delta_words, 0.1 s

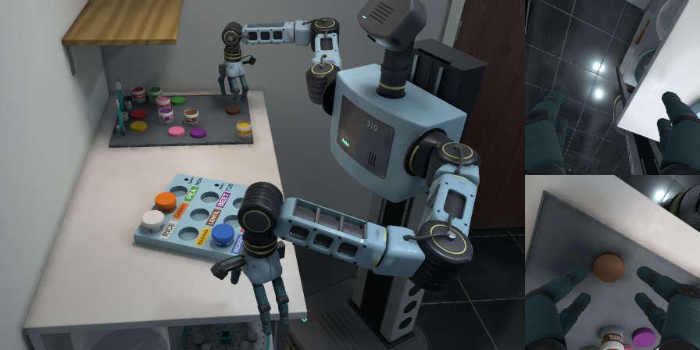R -87 779 1582, 0 100 -1, 56 -1 -83, 56, tips 19 -36 131, 19 36 131, -19 36 131, -19 -36 131. L 9 727 616, 0 100 0, -48 0 88, 112, tips 19 66 131, 19 -66 131, -19 -66 131, -19 66 131. Base. Camera 1676, 1 58 81, 100 -2 0

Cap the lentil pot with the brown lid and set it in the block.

R left 1 away 8 tipaway 1 open 1t500500500i500500500m500500500r500500500 L right 0 tipaway 0 B500500500
